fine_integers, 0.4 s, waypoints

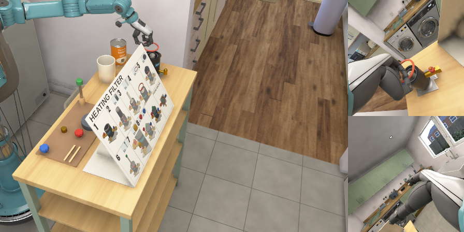R 415 -378 526, 66 75 -6, 75 -65 14, 96, tips 15 -12 123, 21 106 124, 4 106 125. L 577 570 178, 0 -1 -100, -89 -46 1, 0, tips 18 -36 106, 19 -52 108, 7 -44 69. Base. Camera 1403 -599 1126, -33 63 -70, 84 53 8
41477,-37801,52610,-17483,-9513,-17663,9600,1502,-1202,12307,2122,10564,12425,404,10633,12533,57712,57015,17758,26733,-16339,6,0,1770,-3616,10595,1949,-5243,10794,662,-4368,6868,0,0,0

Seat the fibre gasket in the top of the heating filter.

41486,-37830,52575,-17490,-9511,-17657,9600,1500,-1198,12309,2123,10560,12426,403,10630,12534,58175,58232,14393,26794,-16423,2,0,1780,-3808,10485,1985,-4991,10652,659,-4369,6890,13,2,-1
